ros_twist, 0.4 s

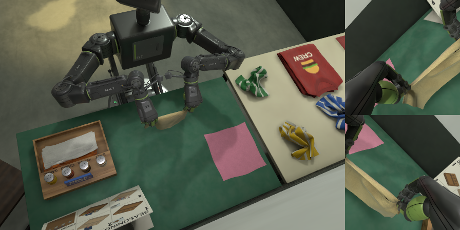R 456 -124 160, 0 0 -100, 99 14 0, 0, tips 18 47 121, 23 59 126, 6 54 124, -10 42 56, -22 42 51. L 456 62 160, 1 0 -100, -99 14 -1, 0, tips 16 -49 122, 26 -48 125, 6 -48 123, -10 -43 56, -22 -42 51. Base. Camera 899 -332 1216, -36 27 -89, 39 91 11

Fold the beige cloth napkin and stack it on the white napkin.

right_twist: {linear: {x: 0.000, y: 0.000, z: 0.000}, angular: {x: 0.00, y: 0.00, z: 0.00}}
right_gripper: {position: 0.000}
right_thumb: {thumb_x: 0.000, thumb_y: 0.000, thumb_z: 0.000}
right_index: {index_x: 0.000, index_y: 0.000, index_z: 0.000}
right_middle: {middle_x: 0.000, middle_y: 0.000, middle_z: 0.000}
right_ring: {ring_x: 0.000, ring_y: 0.000, ring_z: 0.000}
right_little: {little_x: 0.000, little_y: 0.000, little_z: 0.000}
left_twist: {linear: {x: 0.000, y: 0.000, z: 0.000}, angular: {x: 0.00, y: 0.00, z: 0.00}}
left_gripper: {position: 0.000}
left_thumb: {thumb_x: 0.000, thumb_y: 0.000, thumb_z: 0.000}
left_index: {index_x: 0.000, index_y: 0.000, index_z: 0.000}
left_middle: {middle_x: 0.000, middle_y: 0.000, middle_z: 0.000}
left_ring: {ring_x: 0.000, ring_y: 0.000, ring_z: 0.000}
left_little: {little_x: 0.000, little_y: 0.000, little_z: 0.000}
cmd_vel: {linear: {x: 0.000, y: 0.000}, angular: {z: 0.000}}
